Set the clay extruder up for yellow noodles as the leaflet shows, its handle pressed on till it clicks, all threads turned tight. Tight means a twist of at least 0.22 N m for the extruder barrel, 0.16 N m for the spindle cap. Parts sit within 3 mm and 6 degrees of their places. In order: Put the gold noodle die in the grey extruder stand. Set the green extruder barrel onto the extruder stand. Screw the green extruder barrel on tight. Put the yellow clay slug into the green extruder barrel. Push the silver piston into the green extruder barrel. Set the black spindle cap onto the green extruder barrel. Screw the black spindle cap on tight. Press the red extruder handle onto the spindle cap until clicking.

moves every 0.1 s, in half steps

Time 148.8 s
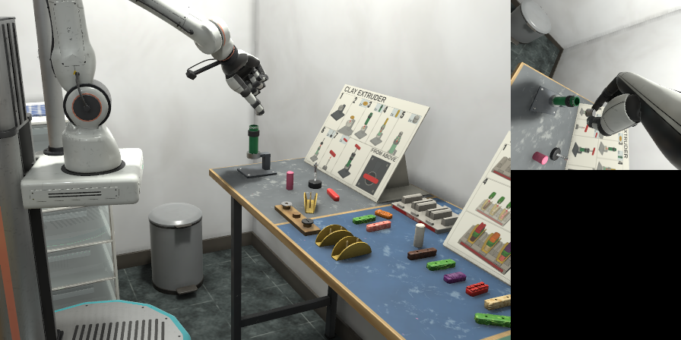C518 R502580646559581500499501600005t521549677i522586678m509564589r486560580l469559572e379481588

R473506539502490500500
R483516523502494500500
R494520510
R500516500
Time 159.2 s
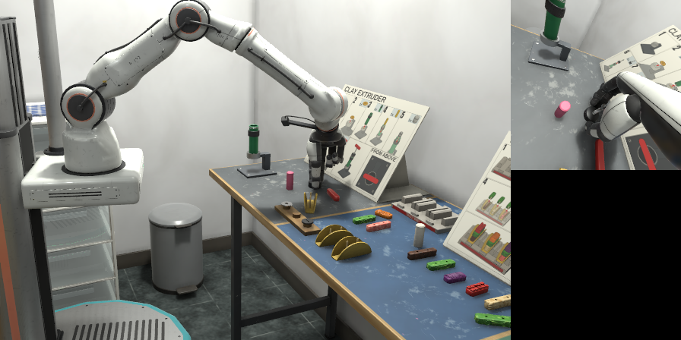C518 R548631620500600500514500599041t522535676i533598678m509597678r486557594l470555584e459514588

Rt500503500i500496500m500495500
Rt500503500i500496500m500495500
Rt500503500i500496500m500495500
Rt499503500i500496500m500495500
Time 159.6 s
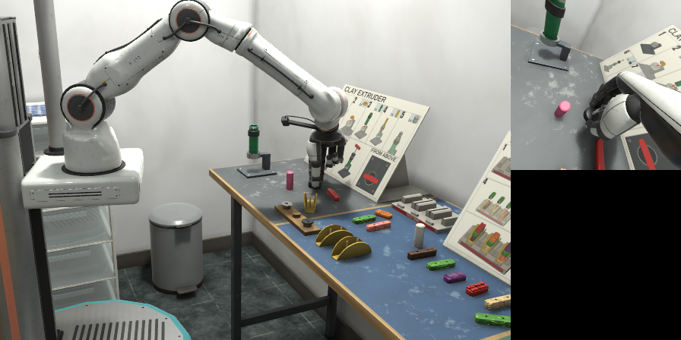C518 R548631620500600500514500599033t522538676i533594678m509591678r486557594l470555584e459514588

Rt499499500i500499500m500501500
Rt500506499i500498500m500498499r500500499l500500499
Rt501513497i499495499m500495498r500500496l500500497
Rt502519495i499492498m500491497l501500496
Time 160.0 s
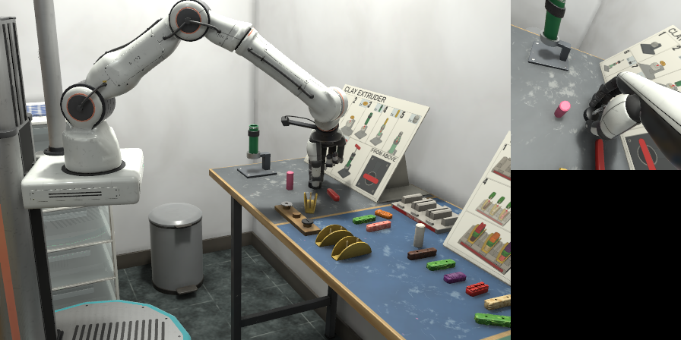C518 R548631620500600500514500599031t521540676i533593678m509591678r486557591l470555582e459514588

Rr500500496l501501496
R498496500t502518496i499491498m500491497r499500496l501501496
R498490500r499500496
R498482500r500501496l500501497
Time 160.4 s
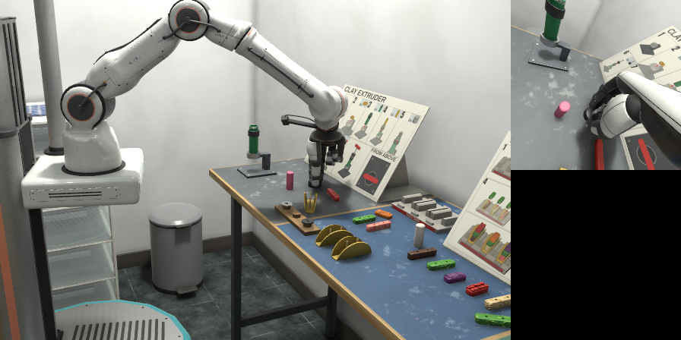C518 R547629620500600500514500599030t522541676i534593678m509590678r486557586l470556578e459514588

R498474500i499491497r500501496l500501497
R500466500
R500458500r500501496l500501497
R498464498
